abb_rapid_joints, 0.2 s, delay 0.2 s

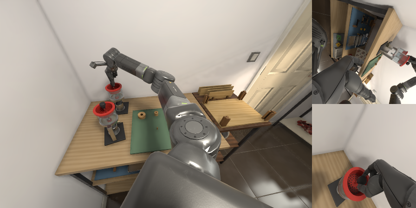R joints 79 57 -59 64 57 -73 29, 597 -515 1120, 1 0 -100, 91 -42 1, 12, tips 17 26 124, 15 64 125, 7 43 67, -10 40 59, -21 40 54. L joints -18 29 -13 115 100 -59 78, 256 48 951, -4 -91 42, -30 41 86, 96, tips 15 12 123, 21 -106 124, 4 -106 125, -13 -107 122, -28 -104 102. Torso joints 380. Base. Head -63 41. Camera 27 -75 1481, 35 -68 -65, -89 -46 0
T_ROB_R: MoveAbsJ [79.0,56.5,-59.4,64.5,57.0,-73.4,29.2], vmax, fine, tool0;
T_ROB_R: g_MoveTo 12.3;
T_ROB_R: Set_thumb [16.9,26.2,124.1];
T_ROB_R: Set_index [15.1,63.8,125.0];
T_ROB_R: Set_middle [6.7,43.2,66.9];
T_ROB_R: Set_ring [-9.7,39.8,59.1];
T_ROB_R: Set_little [-21.2,39.9,53.6];
T_ROB_L: MoveAbsJ [-18.1,28.6,-13.5,115.0,99.8,-59.0,78.0], vmax, fine, tool0;
T_ROB_L: g_MoveTo 96.0;
T_ROB_L: Set_thumb [15.0,12.0,123.1];
T_ROB_L: Set_index [21.1,-105.6,124.2];
T_ROB_L: Set_middle [4.0,-106.2,125.3];
T_ROB_L: Set_ring [-12.6,-106.9,121.5];
T_ROB_L: Set_little [-28.1,-104.4,102.2];
Set_torso [380.1];
Set_base [0.0,0.0,0.0];
Set_head [-62.9,40.5];

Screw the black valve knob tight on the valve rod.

T_ROB_R: MoveAbsJ [83.3,44.1,-64.9,54.3,37.0,-94.8,73.8], vmax, fine, tool0;
T_ROB_R: g_MoveTo 0.0;
T_ROB_R: Set_thumb [20.4,54.3,113.8];
T_ROB_R: Set_index [19.7,39.0,115.1];
T_ROB_R: Set_middle [6.8,44.3,63.1];
T_ROB_R: Set_ring [-9.8,40.8,57.0];
T_ROB_R: Set_little [-21.5,41.6,51.4];
T_ROB_L: MoveAbsJ [-18.0,28.6,-13.6,114.9,99.8,-59.0,78.1], vmax, fine, tool0;
